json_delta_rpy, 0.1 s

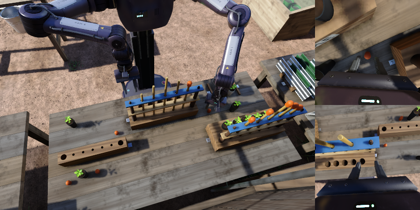R 430 -168 1013, 34 0 -94, 0 -100 -1, 41. L 538 292 793, 0 0 -100, -50 -86 0, 42. Base. Camera 943 -172 1780, -46 13 -88, 26 97 1

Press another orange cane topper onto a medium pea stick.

{"left": {"position": {"x": -0.8, "y": -0.6, "z": -6.0}}}
